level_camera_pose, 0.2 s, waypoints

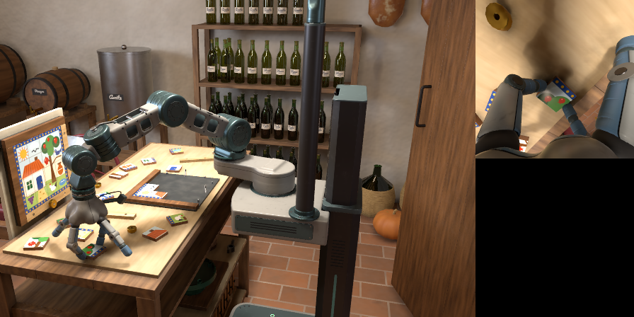R -411 661 1055, 0 100 0, -40 0 -92, 49, tips 0 -33 156, 124 0 137, 0 35 157, -126 0 136. Base. Camera 1510, 0 35 94, 100 0 0
R397665514500600500460500408049t500500500i500500500m500500500r500500500 B500500500

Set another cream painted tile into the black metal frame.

R397660514500600500460500409035t500512496i502500498m500477491r499500499
